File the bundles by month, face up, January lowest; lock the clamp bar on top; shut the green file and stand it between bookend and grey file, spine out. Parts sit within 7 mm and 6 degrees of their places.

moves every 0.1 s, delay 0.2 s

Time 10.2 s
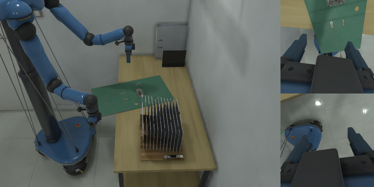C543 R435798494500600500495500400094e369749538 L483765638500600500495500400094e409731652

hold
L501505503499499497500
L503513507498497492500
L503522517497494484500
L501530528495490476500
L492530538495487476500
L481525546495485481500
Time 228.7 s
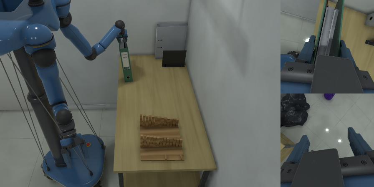C543 R432759407530573439443463427094e383758503 L468766708501587550599493511055e412749631

L506495498499500502500
L503495498
L500493498
L499490497
L499486497
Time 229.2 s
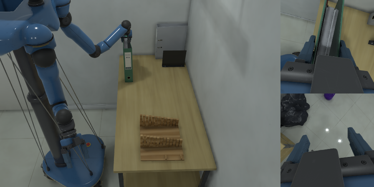C543 R432759407530573439443463427094e383758503 L474766708494587550599500511055e419745633

L499482497
L498481497
L498483497
L499485496
L499488496
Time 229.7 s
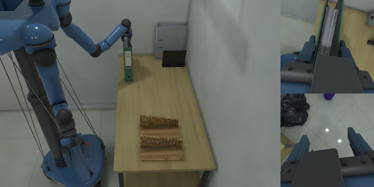C543 R432759407530573439443463427094e383758503 L474763708495587550599500511055e420745634

hold
hold
hold
hold
L498492495498500500500
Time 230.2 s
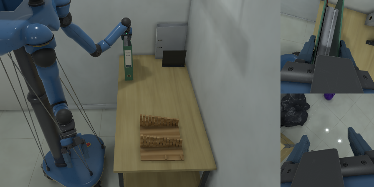C543 R432759407530573439443463427094e383758503 L474761708495587550599500511055e420744634

L497491494
L497491495
hold
hold
L499492494499503500500
L499492490499506500500
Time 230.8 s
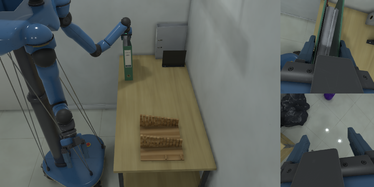C543 R432759407530573439443463427094e383758503 L474760708495587549599500511055e420744634

L500492485499509500500
L501492481499513500500
L502492477499517499500
L503492474499520499500
L503492471500522500500
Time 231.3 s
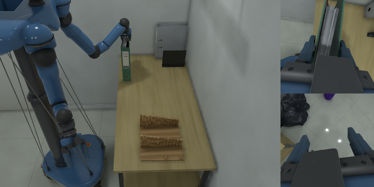C543 R432759407530573439443463427094e383758503 L475760703502587549600500496055e417747631

L503492469500523500500
L503492468500524500500
L502492469500523500500
L501492468500523500500
L502492467500523501500
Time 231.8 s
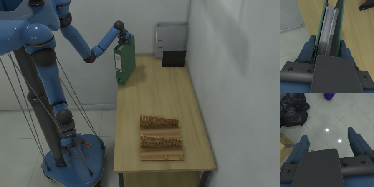C543 R432759407530573439443463427094e383758503 L478760689524587544589499454055e409752624

L502492467500523501500
L501493467500524500500
L500493466500524500500
L500492466500523500500
L499492467500522501500
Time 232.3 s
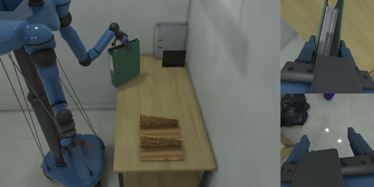C543 R432759407530573439443463427094e383758503 L480760672541586529559499419055e401755618

L498493469500521501500
L498493473500518501500
L498493478500514500500
L498493484501510500500
L497494489501507501500
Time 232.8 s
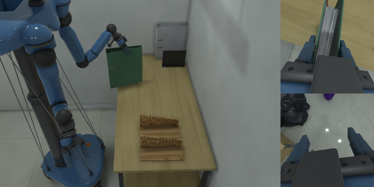C543 R432759407530573439443463427094e383758503 L481760657549586511524499403055e398756615

hold
hold
L497493499501500501500
hold
L497493498501500501500
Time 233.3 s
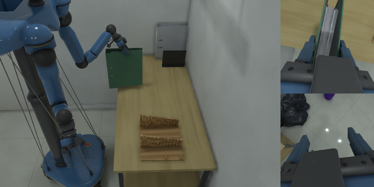C543 R432759407530573439443463427094e383758503 L481760651550586504510499400055e397756614

hold
hold
hold
hold
hold
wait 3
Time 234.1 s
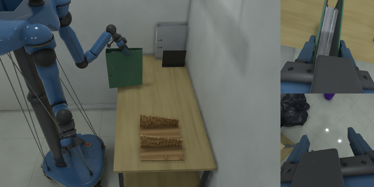C543 R432759407530573439443463427094e383758503 L481760651550586505509500400055e397756614

B500501500
B501502500
hold
L497493500501500501500 B501502500
L497493499 B501503500
B501503500
B501503500
